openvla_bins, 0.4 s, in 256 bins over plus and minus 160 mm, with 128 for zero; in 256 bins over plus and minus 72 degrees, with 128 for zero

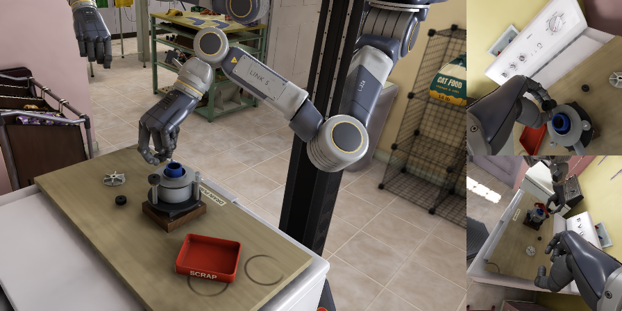R -332 -223 939, -7 87 49, 53 45 -72, 16, tips 17 25 107, 17 68 108, 6 43 74, -10 40 66, -22 39 60. L -149 -1 756, -7 87 49, 74 -29 60, 18, tips 15 -30 124, 24 -63 126, 6 -63 125, -10 -43 57, -22 -42 52. Base. Camera 567, 7 -87 -49

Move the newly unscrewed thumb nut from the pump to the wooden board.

128 128 128 128 128 128 41 128 128 128 128 128 128 128 128 128 128 128 128 128 128 128 117 180 100 126 152 142 9 127 126 127 128 129 127 128 129 128 128 128 128 128 127 127 128 128 128
